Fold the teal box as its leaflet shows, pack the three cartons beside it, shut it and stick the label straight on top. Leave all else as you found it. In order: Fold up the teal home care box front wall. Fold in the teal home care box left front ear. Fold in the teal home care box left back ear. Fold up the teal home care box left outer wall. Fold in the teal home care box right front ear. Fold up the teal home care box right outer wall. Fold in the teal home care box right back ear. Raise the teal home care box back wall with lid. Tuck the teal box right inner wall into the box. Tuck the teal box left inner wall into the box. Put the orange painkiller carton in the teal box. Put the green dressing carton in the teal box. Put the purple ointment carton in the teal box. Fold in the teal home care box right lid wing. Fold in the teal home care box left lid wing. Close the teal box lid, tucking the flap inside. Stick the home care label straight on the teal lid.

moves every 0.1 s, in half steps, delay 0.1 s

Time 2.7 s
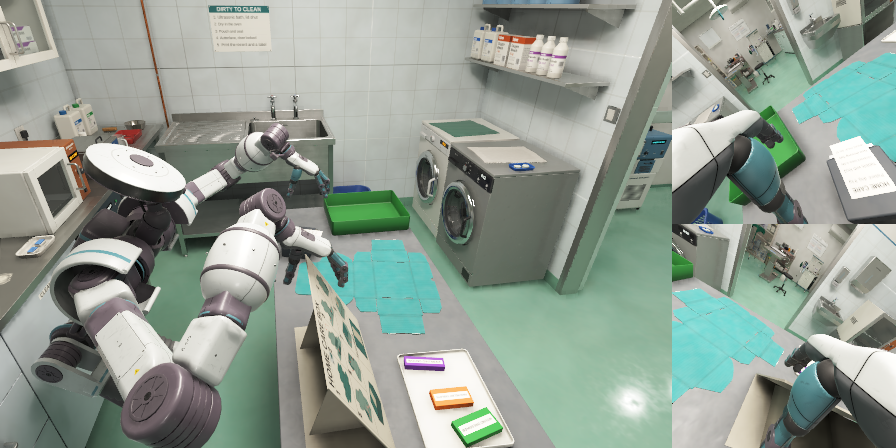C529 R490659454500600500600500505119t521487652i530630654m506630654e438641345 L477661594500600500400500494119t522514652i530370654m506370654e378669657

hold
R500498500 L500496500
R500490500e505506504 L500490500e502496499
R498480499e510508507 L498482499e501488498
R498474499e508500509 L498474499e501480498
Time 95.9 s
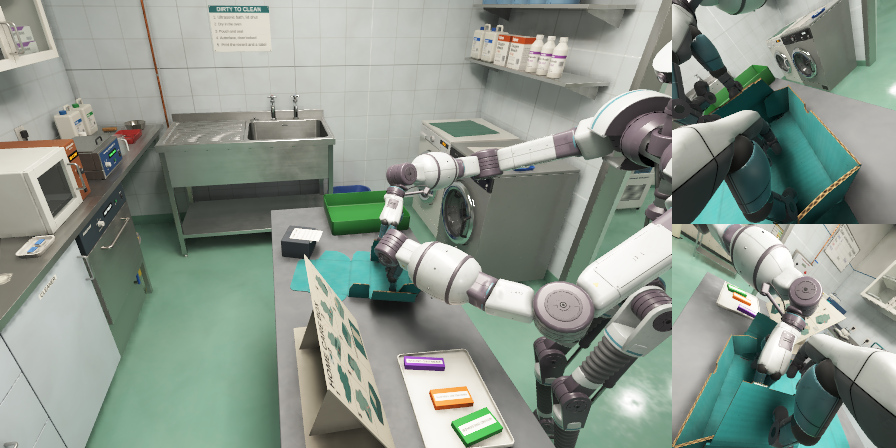C529 R549680529488599490461486409033t523522637i524595638m509554593e658639618 L553706508500600499489499401040t522483645i522400646m508446593e629648409

Lt500501501i498487503
R497504505
R497502523
R500500542 Lt500501500i498487502
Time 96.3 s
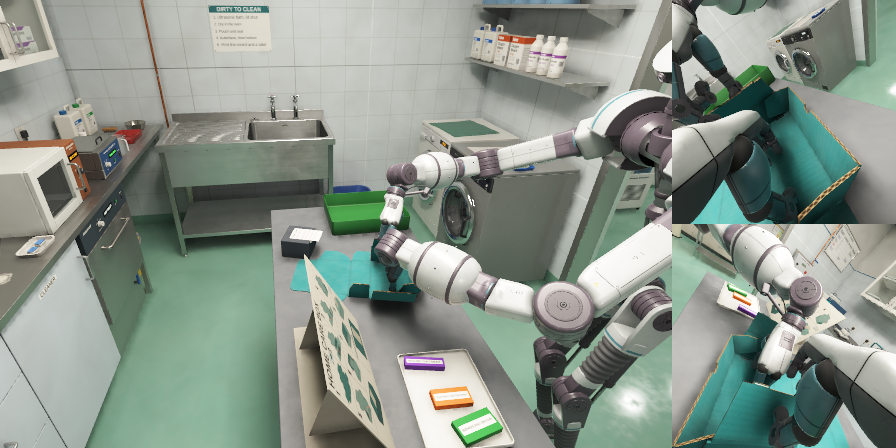C529 R550680530488599490461486409032t523522636i524595638m509554593e658639619 L553706508500600500489500401039t522483645i522400647m508446593e630648409

R503502560
R501504566
R502510568t501500501
R501514566e524490529
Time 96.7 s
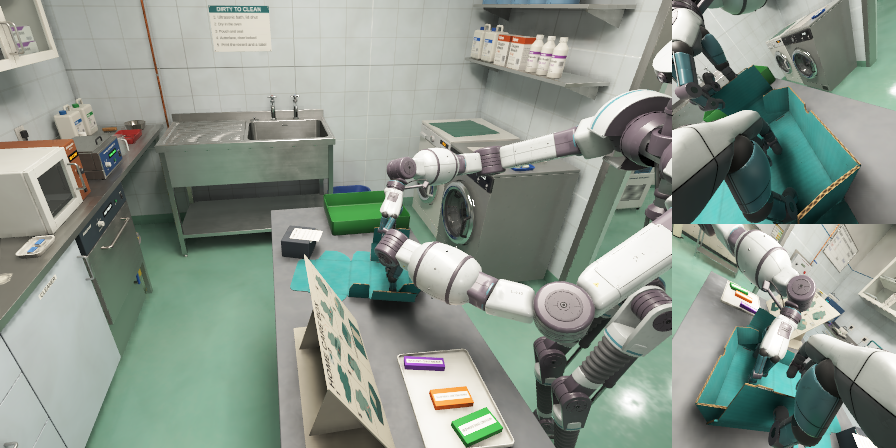C529 R551680544488599490461486409032t523522636i524595638m509554593e664638625 L553706508500600500490500401040t522483645i522401647m508446593e630648409

R501512566 Li498488502
R499504565
R494482555
R482462541500496500500 Li498488501
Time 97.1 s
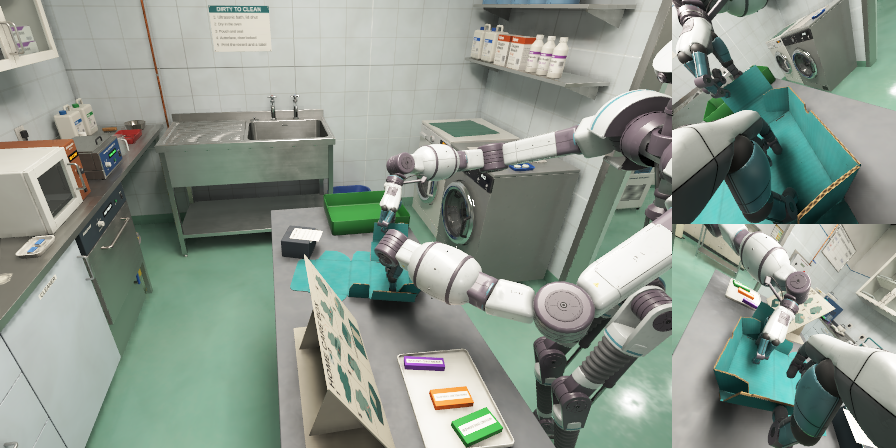C529 R552679557488599489461485409032t524522637i524595638m509554593e668636630 L553706508500600500490500401040t522483645i522401647m508446593e630648409

R452468519502490502500
R422490503502486502500
R402510492502482502500
R401528488502482502500
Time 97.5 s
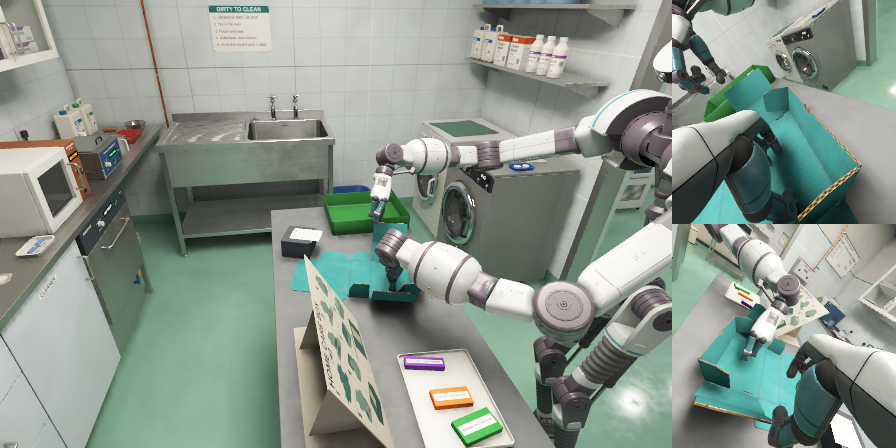C529 R538674559487598489471485405032t524522637i524595638m509554593e655632620 L553706508500600499490499401040t522483645i522401646m508446593e630648409

R430560488502486502500e437494428
R461590494
R482608499502498502500
R492616499
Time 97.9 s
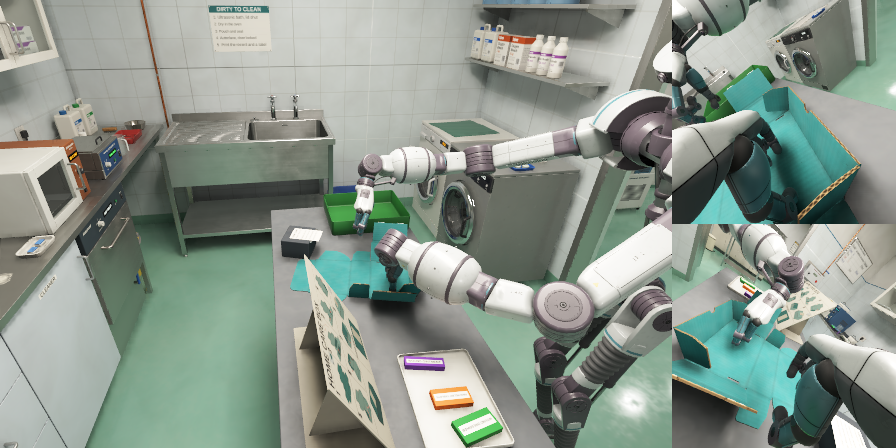C529 R528690557487598488478486404032t524522637i524595638m509554593e646635606 L553706508500600499490499401040t522483645i522400646m508446593e630648409

R494598499
R496576499 Lt501500500
R496556501
R496546501
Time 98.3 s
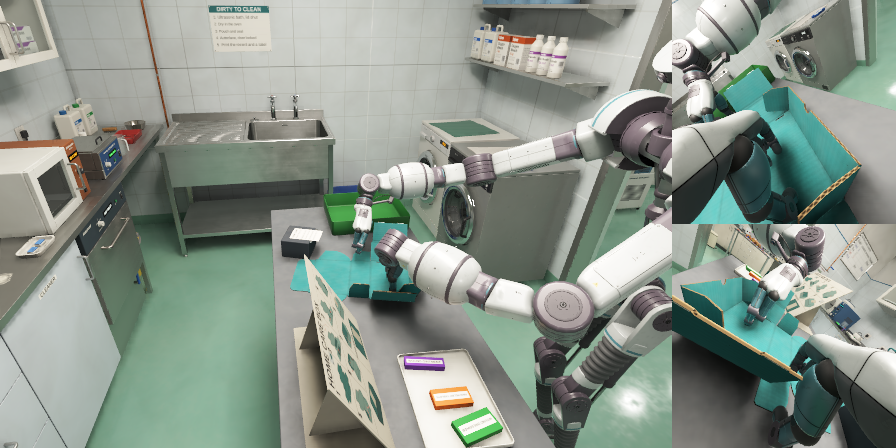C529 R528706557487598489478486403032t524522637i524595638m509554593e645639601 L553706508500600499490499401040t522483645i522400646m508446593e629648409

R495528495
R494514489
R495512482t499500500e498500500 Li498489502
R495510482
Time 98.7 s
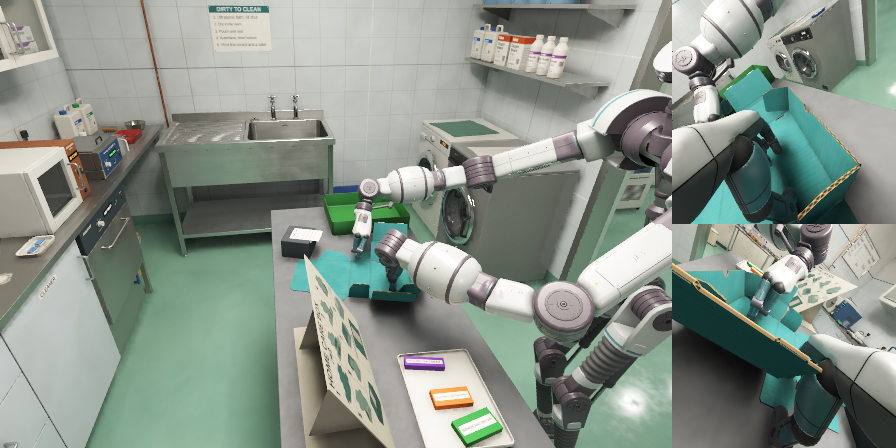C529 R528709555487599489478487403033t524522636i524595638m509554593e645641599 L553706508499600500490499401040t522483644i522400646m508446593e630648410

hold
Lt500499500
Li498489503
hold
Rt501502500
hold
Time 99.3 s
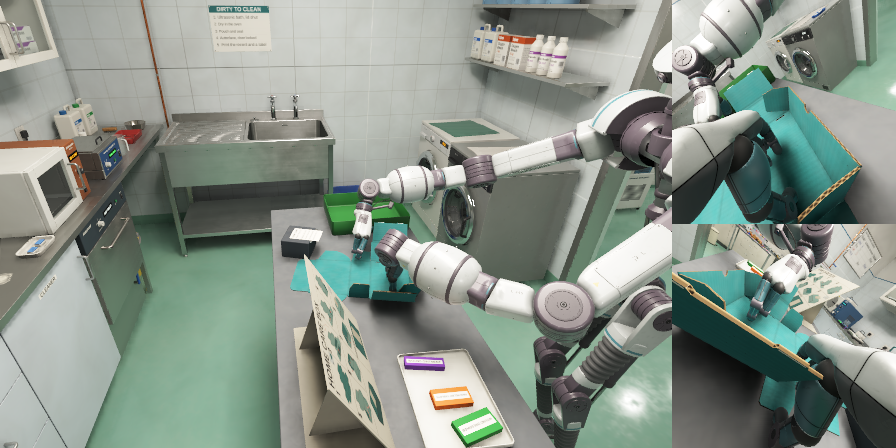C529 R528709555487599490478487403034t523520637i524595638m509554593e644640599 L553706508500600500490500401039t522483645i522401646m508446593e629648409

R494512489t501503500
R496510486
R496510484
Rt501504499
hold
Rt502505498 Li498487502
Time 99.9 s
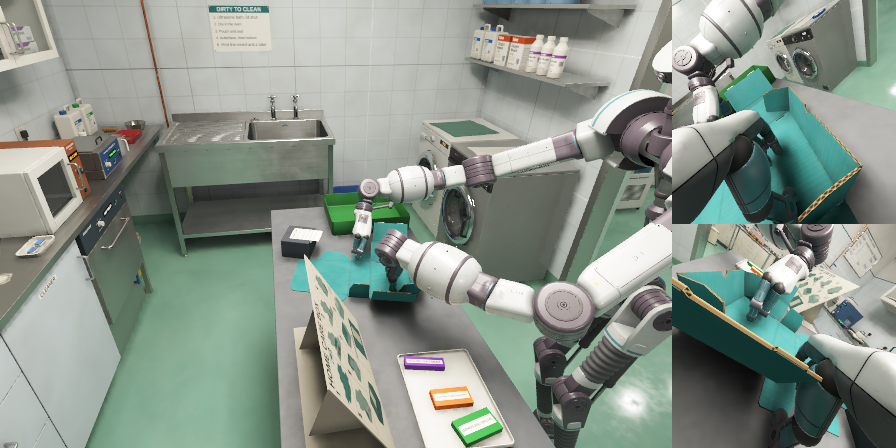C529 R528709555487599490478488403034t523520637i524595638m509554593e644640599 L553706508500600500490500401038t522482645i522402646m508446593e630648409

Rt502506498
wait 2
R496500486t502506498
R496490488
R496480486t502507497 Lt500501500
R495472480 Li498486502
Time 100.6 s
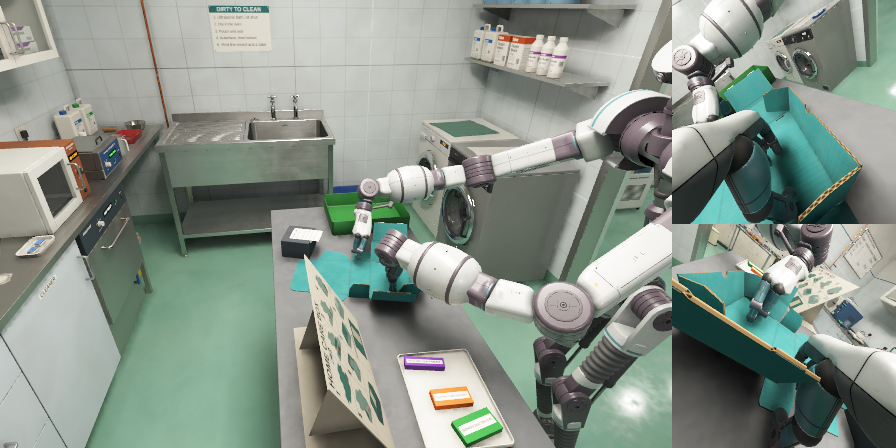C529 R527707554487599490478487403034t523520638i524595638m509554593e645640600 L553706508500600500490500401038t522482644i522401646m508446593e630648409

R494468475t502508497
R495468466
R494474456
R493488451t501502500i500498498
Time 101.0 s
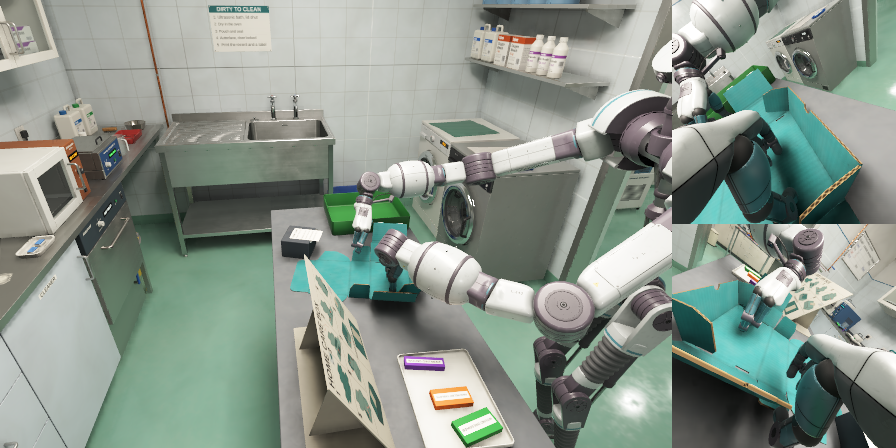C529 R527699550486599490478487403031t523523635i524595638m509554593e644638601 L553706508500600500490500401039t522483644i522401646m508446593e630648409

R493508452i500497500m500500499 Li499486501
R493528452t500502502i500496500m500500496
R493540452i500497500 Lt500499500
R490526455t500503499i500497498m500500496
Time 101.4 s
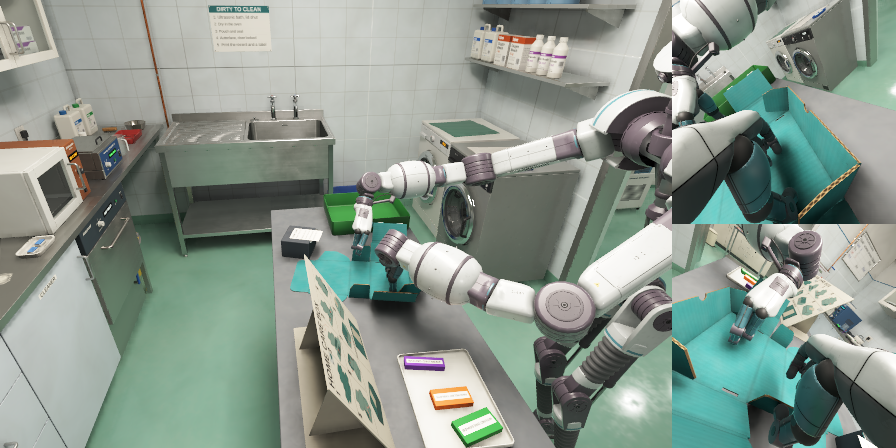C529 R526700540487599490478487403028t524524636i524591638m509554591e642640596 L553706507500600500490500401040t522483644i522400646m508446593e630648409

R492522455t500503499m500500496e490502475
R493526452i500499499m500500496 Li498488502
R493532465t501504497i501498498m500500498
R495540479
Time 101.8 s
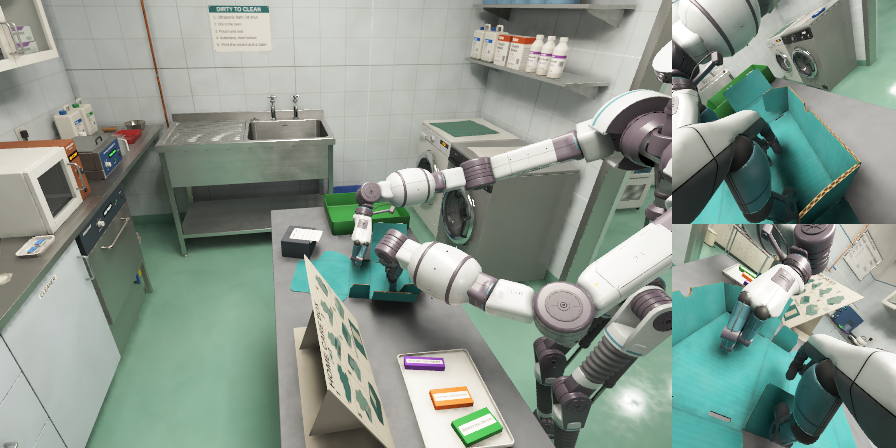C529 R525703530486598489478486403025t523527635i525589636m509554586e640641591 L553706507499600499490499401039t522482644i522400646m508446593e630648409

R496522499t501505497i501495498
R494494515m500500499 Li498489503
R493480523t500503499i500496499 Lt499501500
R494480525t500504500i500497500m500500498
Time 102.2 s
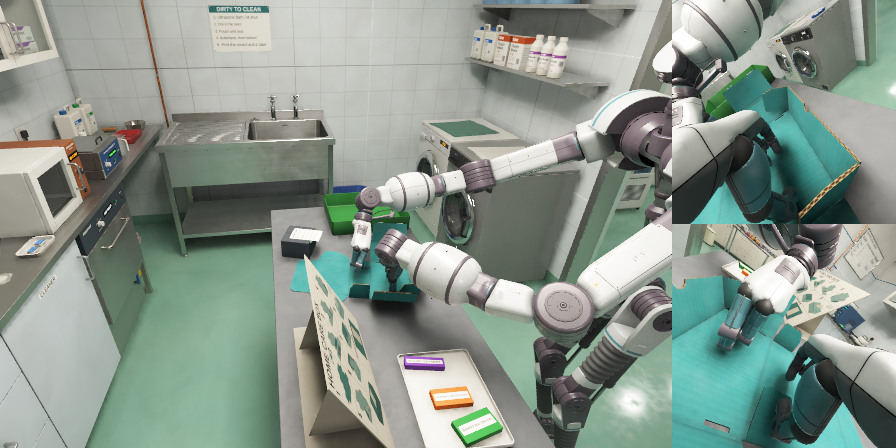C529 R525704530486598489478486403017t525532632i526584634m509554586e640640591 L553706508500600499490499401039t522482644i522400646m508446593e630648409

R494486529t500504500i500496500
R493492533t500504500m500500498 Lt500500501
R493500535500498498500t500501500m500500499
R495506535501496496500t500502500i500498500m500500501
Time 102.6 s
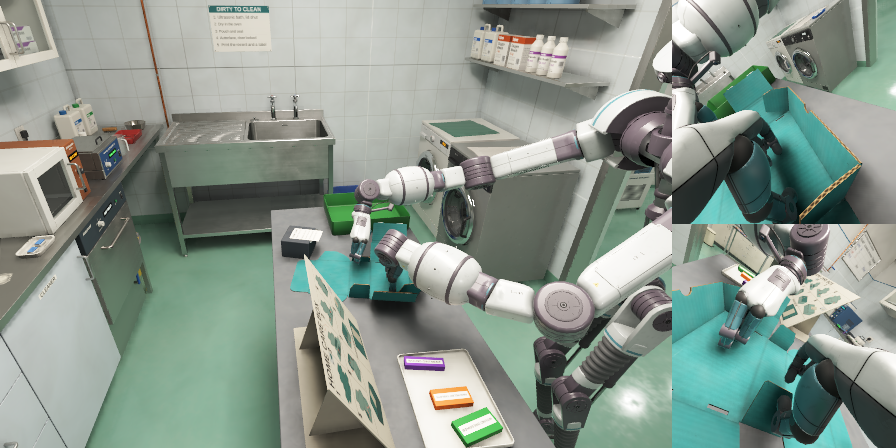C529 R524700537486598489478486403011t525536632i526581634m509554584e640638593 L553706508500600500490500401039t522483644i522401646m508446593e630648409

R495512533501494496500t500502500i500497500m500500501
R494512529501494496500t500504500i500497500 Lt501501500
R494512527503494495500t500504499i501496499
R496512525503494495500t500500501i500500501m500500509
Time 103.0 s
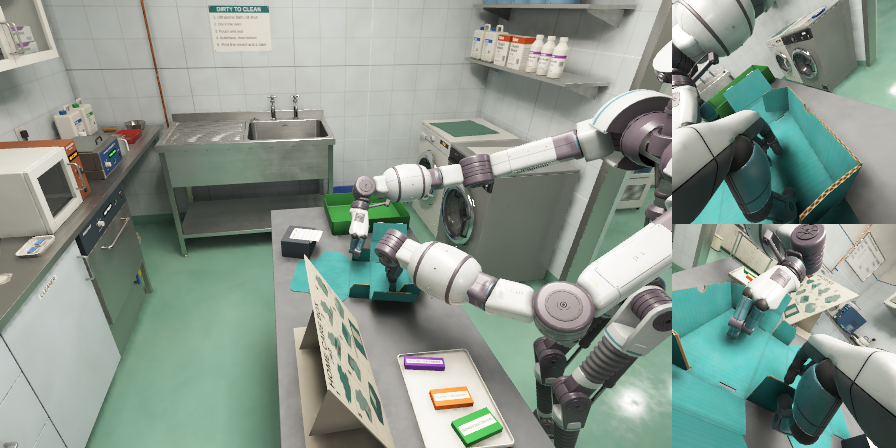C529 R524701543489599489481487403008t525538632i526578634m509554584e639637592 L553706508500600500490500401039t522482645i522401646m508446593e630648409

Rt499502502i500497502
R497508507m500500507 Lt501501500
Rt499503501i500496501
Rt500504500i501495500
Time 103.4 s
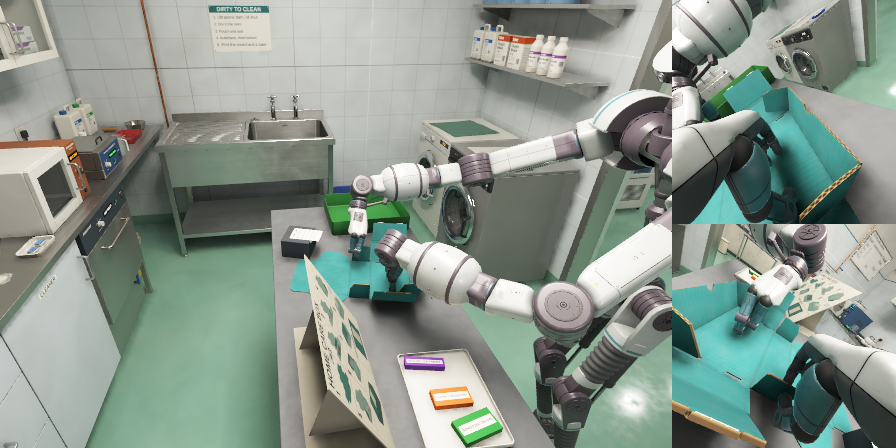C529 R524702546491599491484489402003t524541634i527575636m509554593e637635591 L553706508500600500489500401039t522483645i522401646m508446593e630648409

Rt500504500i500495500 Li498487502
Rt501504500i501495500 Lt501502501
Rt500504500i500495500
Rt500504500i501495500
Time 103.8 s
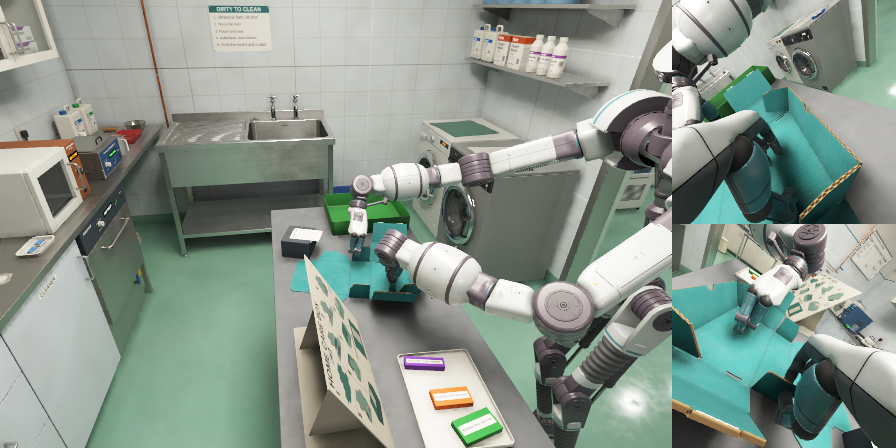C529 R524702546491599491484489402000t524545634i527570636m509554593e637635591 L553706508500600500489500401039t522483645i522401646m508446593e630648409

Rt500504500
Rt501503498i501497498m500500499
R496508501t501507495i501492495m500500496
R498510500t502512492i502488492
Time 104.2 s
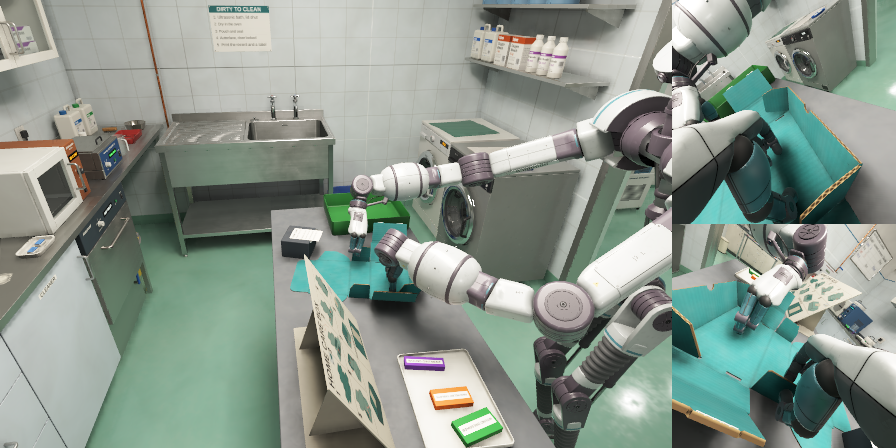C529 R524702546491599491484489402000t524547634i528567636m509554592e637635591 L553706508500600500489500401039t522483645i522401646m508446593e629648409

Rm500500496
R498508502t502513494i503487493m500500496 Li498486501
Rm500500496
Rm500500496
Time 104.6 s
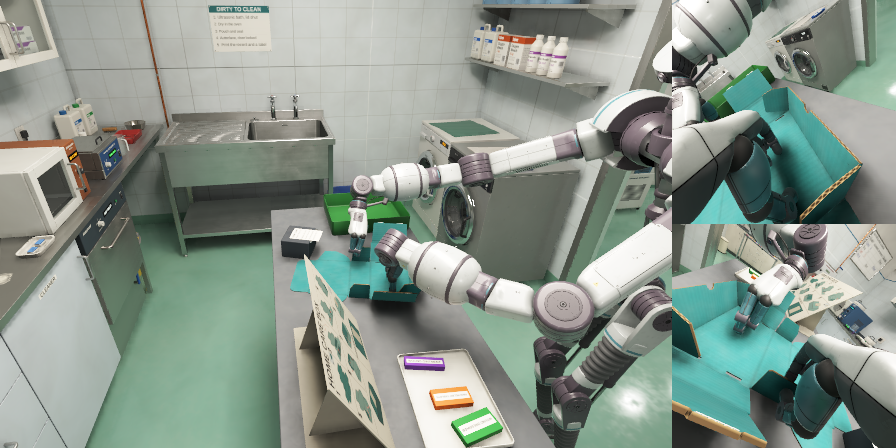C529 R524702546491599491483489402000t524548633i528566635m509554586e637635591 L553706508500600499489499401039t522482645i522401646m508446593e629648410

R502506502t502513493m500500496
R512498500
R522490499m500500496
R530488498e529508544 Lt501503500
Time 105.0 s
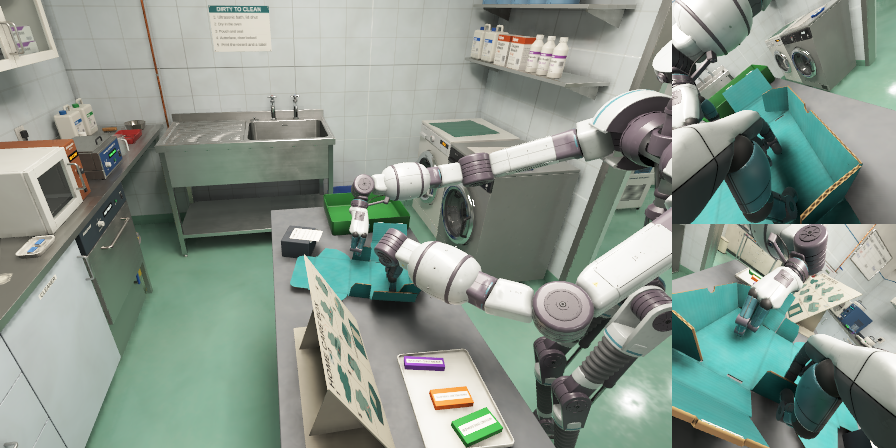C529 R526701546491599491483489402000t523548633i528566636m509554583e639636593 L553706508500600499489499401039t522482645i522401646m508446593e629648410

R534490497502500500500
R537494493504502499500i503487491m500501498 Lt502503500i498486502
R539498488504502499500
R538504486504502499500
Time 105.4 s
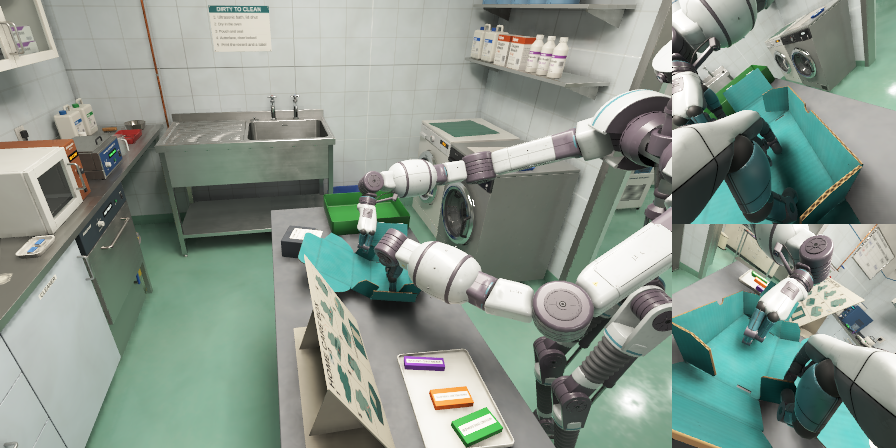C529 R534697545490599494481492402000t522548632i528566636m509555579e646638604 L553706508500600499489499401040t522483644i522401646m508446593e629648410

R538510486506502501500
R538514484506502501500 Li498486503
R538518484504502499500 Lt502502501
R534524485504502499500 Li497486503
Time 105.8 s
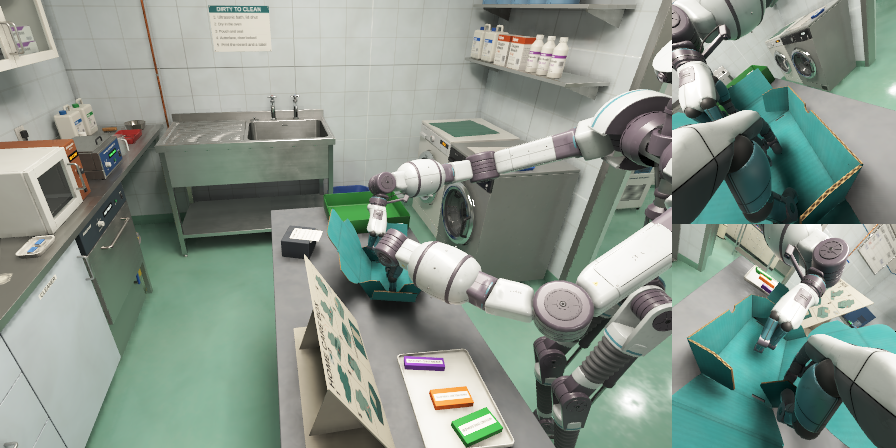C529 R542698543488599499479497402000t523547632i528566636m509555579e653640611 L553706508500600500489500401040t522484644i522401646m508446593e629648410

R533528487504502499500 Lt501502501
R527528488 Li497485502
R519528491e513506508
R509530493 Lt501501500
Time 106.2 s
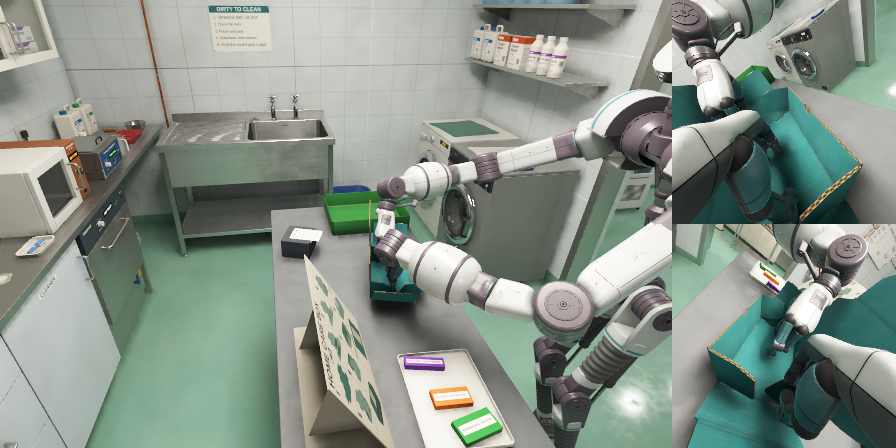C529 R547702541487599502477499403000t523547633i528566636m509555579e657642614 L553706508500600500489500401040t522484645i522401646m508446593e630648410

R503528495t504513494
R503528495
Rt503514494i503488493
hold
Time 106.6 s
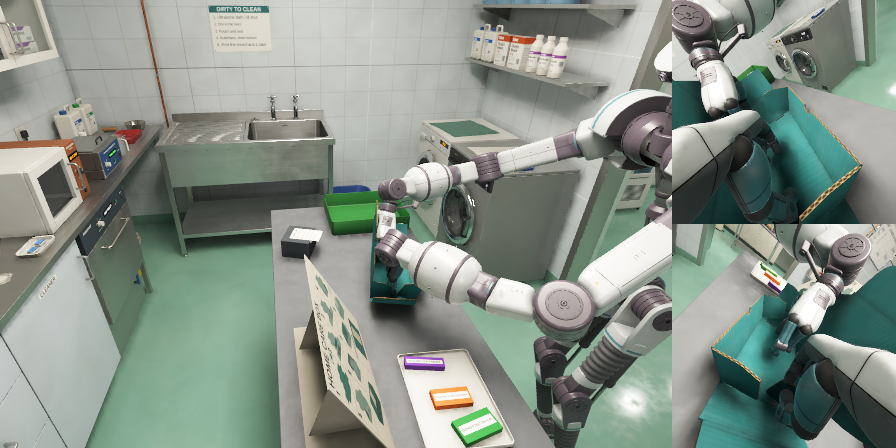C529 R547702541487599501477498403000t524546633i528565635m509556578e657642614 L553706508500600500489500401039t522483645i522401646m508446593e630647410

Lt500501500
L500530500t500502502i497482504
L500520500t500501502
L500510500i497481505
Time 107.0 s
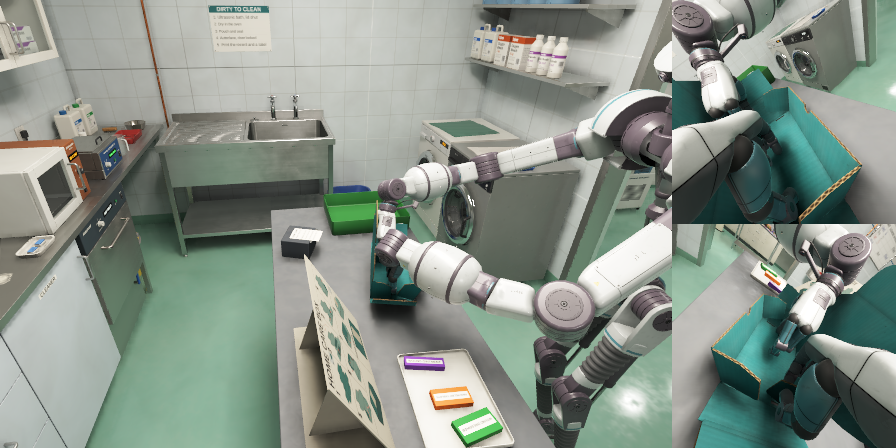C529 R548702541487599501477498403000t524546633i528565635m509556578e657642614 L553705508500600500490500401040t522484646i522401647m508446593e630648410

L498504502t499500501
L499494504
L498476502t499501501i500493500e489480494
L496452499t499502502i501505500e486472488
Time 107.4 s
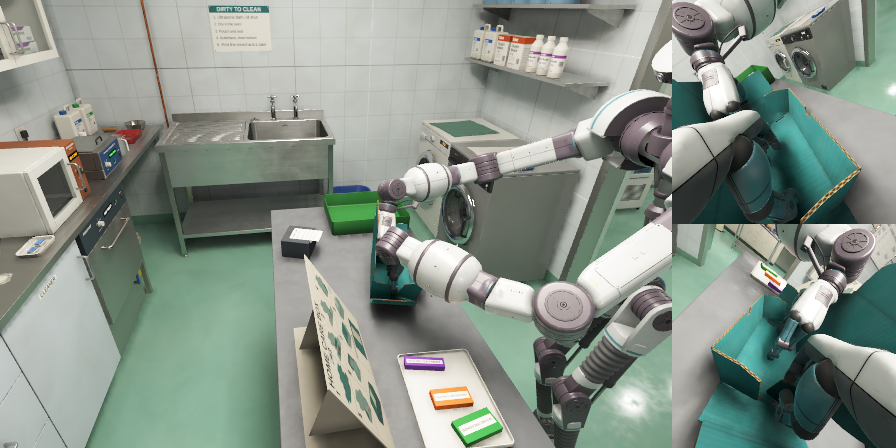C529 R548703541487599501477498403000t524546633i528565635m509556577e657642614 L554704508500600498490498401049t522484647i519383652m508446593e629647409

L497426494i502513500e488466484
L503416492i502513500e487466482
L500406486498500500500t500501501i501509499e487460478
L506416473492500503500t503501501
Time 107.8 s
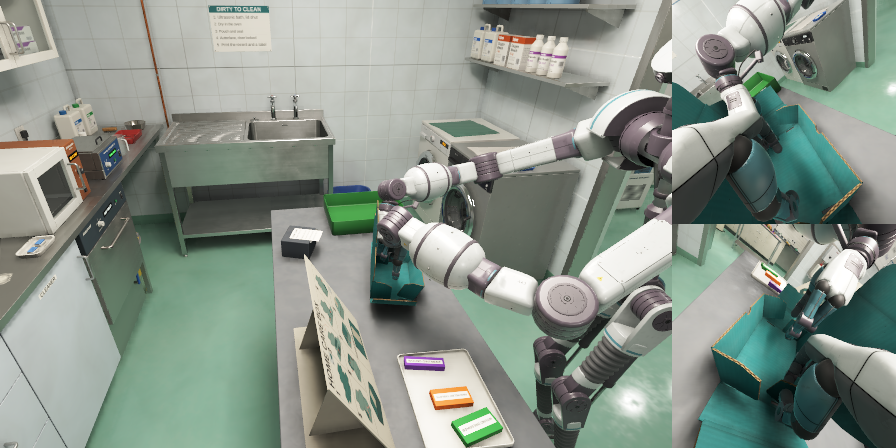C529 R548703541487599501477498403000t524546633i528565635m509556577e657642615 L554683506499600496490496401044t521485649i521396651m508446593e625638403

L512436446481498509500t501500501
L519460422474496514500
L518472415470496516500
L517480421472498514500t498500499
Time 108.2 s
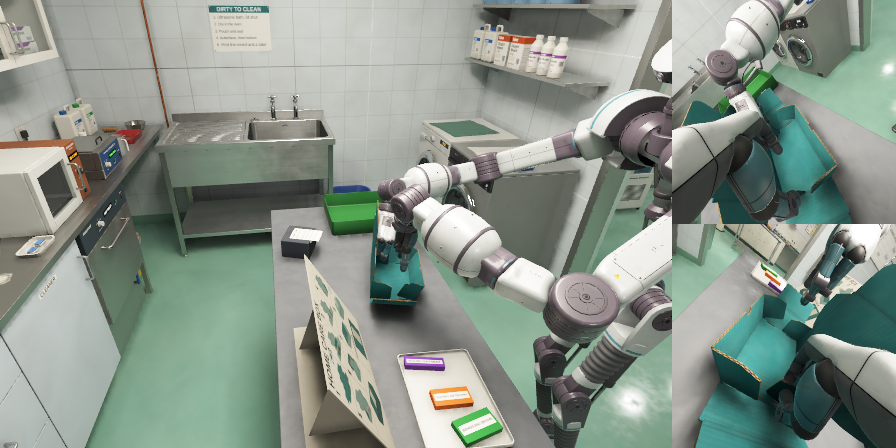C529 R548702541487599501477498403000t524546633i528565635m509556577e657642614 L557670490488597479494478403043t522485650i521398651m508446593e627629391

L514488441477498511500
L509496462485498506500
L502502484
hold
